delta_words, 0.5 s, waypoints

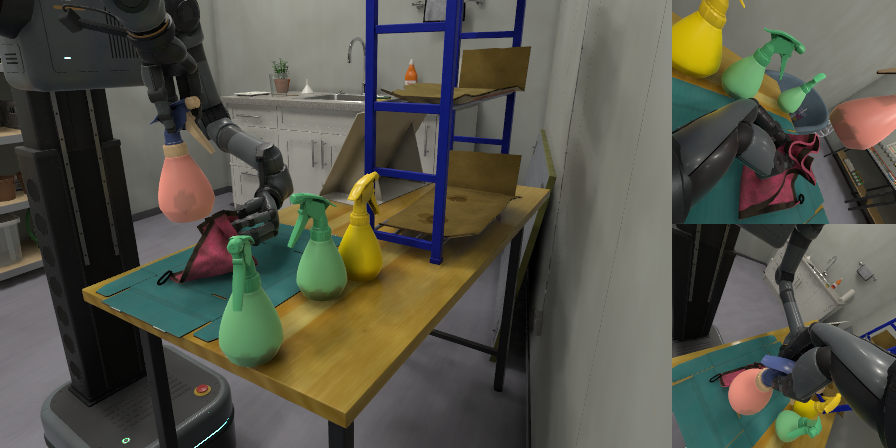R -263 97 773, 3 100 5, 8 -6 99, 11, tips 16 30 123, 25 58 125, 6 56 124, -13 52 121. L -206 320 874, -70 17 -69, -71 -19 68, 2, tips 14 -29 123, 23 -47 124, 6 -48 125, -12 -45 120. Base. Camera 413, 0 34 94, 100 1 0

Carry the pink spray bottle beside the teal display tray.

R left 53 down 82 near 37 tipaway 16 cw 11 tipright 11 close 11t504535484i498479491m500490495r500495498 L left 6 down 7 near 4 ccw 1 close 2t505483496i499509496m500505497r500500500 B500500500
